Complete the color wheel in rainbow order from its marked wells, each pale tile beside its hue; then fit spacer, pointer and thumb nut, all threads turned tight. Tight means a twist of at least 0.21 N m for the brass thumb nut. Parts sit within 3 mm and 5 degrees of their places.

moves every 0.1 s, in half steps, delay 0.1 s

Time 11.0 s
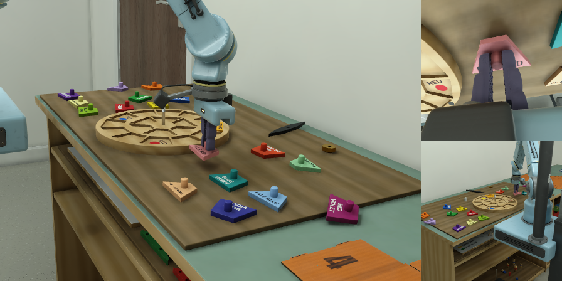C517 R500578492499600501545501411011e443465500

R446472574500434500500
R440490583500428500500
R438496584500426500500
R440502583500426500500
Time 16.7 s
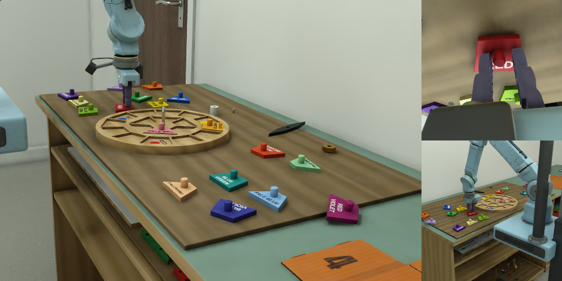C517 R444587590500600500535500406021e419461568

hold
hold
R500498500
R500480500
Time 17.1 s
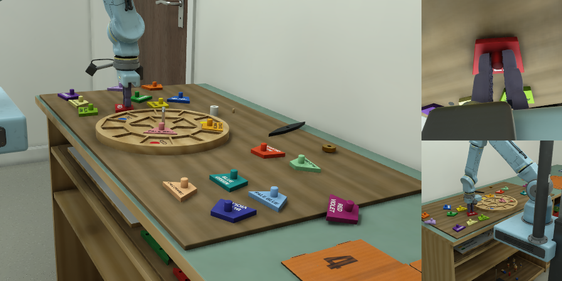C517 R444587590500600500535500406011e419461568

R501458496
R504440484500492500500
R512436468500482500500
R523450437500470500500
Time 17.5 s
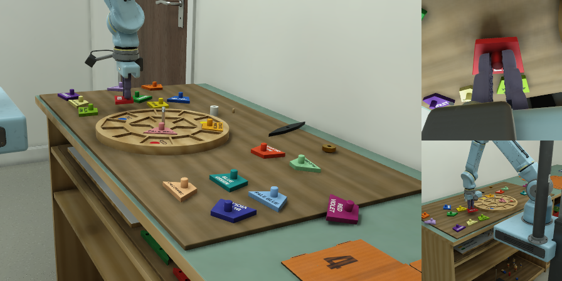C517 R445580588500600500537500407011e416456564

R532472413500458500500
R537488400500450500500
R536496397500448500500
R535500399500450500500
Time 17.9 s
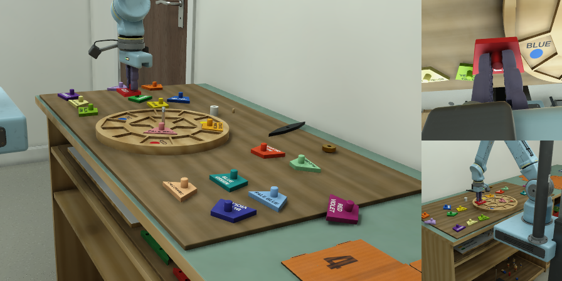C517 R451572571500600501562501422011e419449547

R536502397500450500500
R536500397500450500500
R536500397498450500500
R538500398498450500500
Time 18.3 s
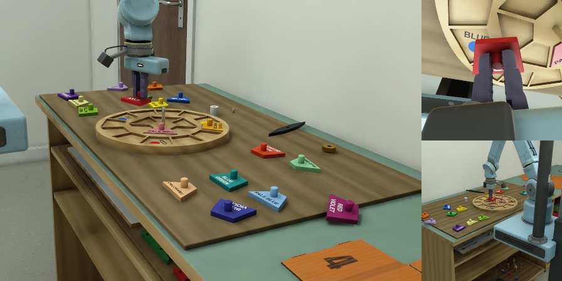C517 R460572547499600501589501454011e426449525

R537500400500448500500
R536500397500448500500
R535502399500450500500
R532508413500456498500
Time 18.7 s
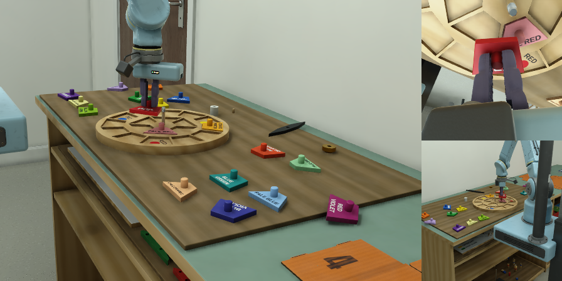C517 R467572528499600500599501486011e429450511

R524514430500464500500
R516520457500478500500
R507524479500490500500
R503516495
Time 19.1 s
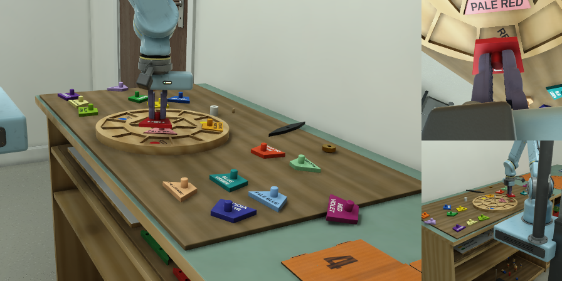C517 R473575513499600501599501512011e432454498

R500506500
hold
hold
R500512500
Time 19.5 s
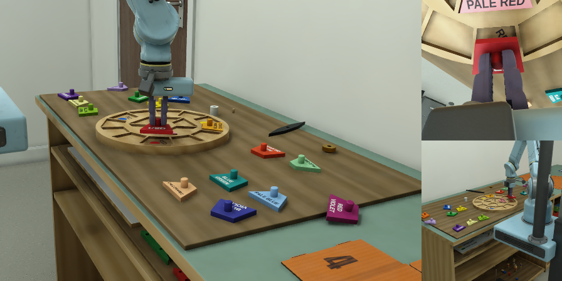C517 R473577512500600501599500514011e433456498

R500522502
R500524502
R500520500
R500518498
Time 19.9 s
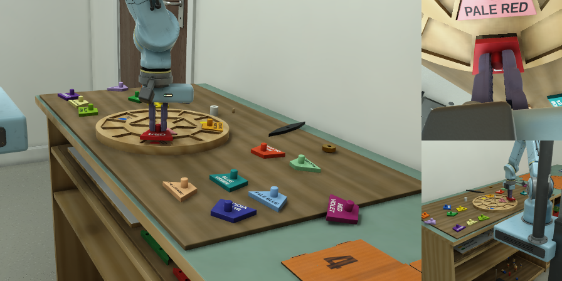C517 R473582512499600501599501514011e436458499

R500516500
R500510500
hold
hold
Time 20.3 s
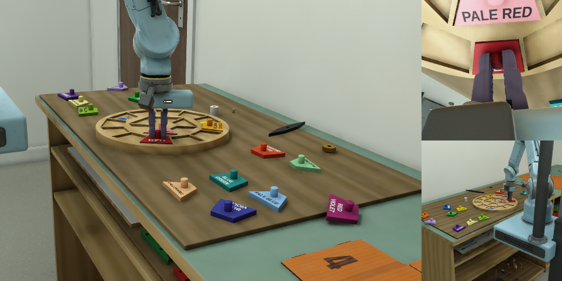C517 R473584512499600501599500514011e438460499

R500502500500500500513
hold
hold
hold
hold
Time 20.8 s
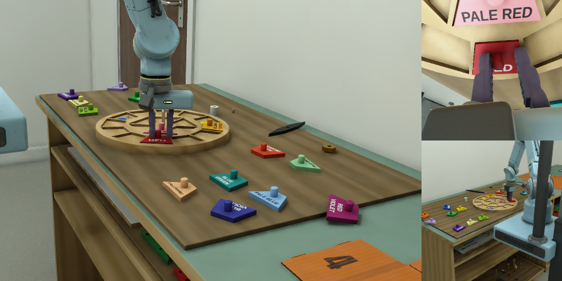C517 R473584512499600501599500514024e438460499

hold
R498484500
R496458499
R499446485500512500500
R510456463500532500500
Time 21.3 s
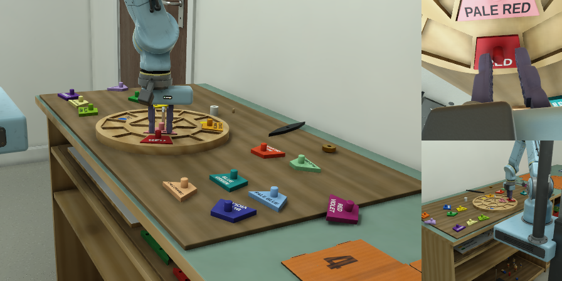C517 R473578512500600501599500513024e433455498

R519474443500550500500
R522488429500560500500
R524496423500566500500
R522500421500568500500
